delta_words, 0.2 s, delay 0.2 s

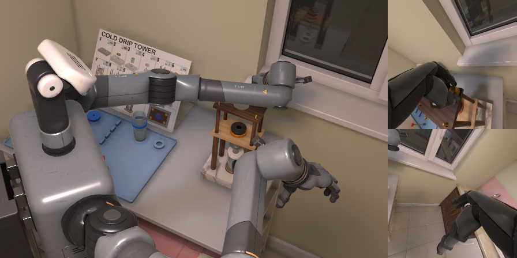R 285 978 732, 0 100 0, 92 0 40, 96, tips 17 -13 122, 29 106 123, 6 107 125, -18 107 121. L 268 1155 1246, 0 100 0, 31 0 -95, 19, tips 17 -29 124, 25 -66 125, 6 -64 124, -13 -40 66. Base. Camera 2315, 2 72 69, 100 -3 0

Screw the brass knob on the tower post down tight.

R left 1 away 1 L left 1 up 1 away 1 cw 18 close 16t501494498i500503499m500503499r500500499 B500500500
